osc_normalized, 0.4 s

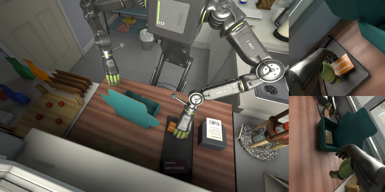R 405 -194 133, 15 -9 -98, 53 84 1, 58, tips 15 10 125, 21 83 125, 4 83 125, -12 84 122, -28 86 110. L 455 267 21, 0 -1 -100, -100 -8 0, 57, tips 15 -9 125, 21 -81 125, 4 -81 125, -12 -81 122, -26 -82 111. Base. Camera 782 245 770, -48 -29 -83, -50 86 -1

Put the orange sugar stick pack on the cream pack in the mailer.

[0.000, 0.000, 0.000, 0.000, 0.000, 0.000, -0.21, 0.000, 0.000, 0.000, 0.000, 0.000, 0.000, 0.000, 0.000, 0.000, 0.000, 0.000, 0.000, 0.000, 0.000, 0.000, 0.000, 0.000, 0.000, 0.000, 0.000, 0.000, 0.15, 0.001, -0.028, 0.000, 0.000, 0.007, 0.001, 0.000, 0.003, 0.000, 0.000, 0.030, 0.000, -0.002, -0.029, 0.002, 0.000, 0.000, 0.000]
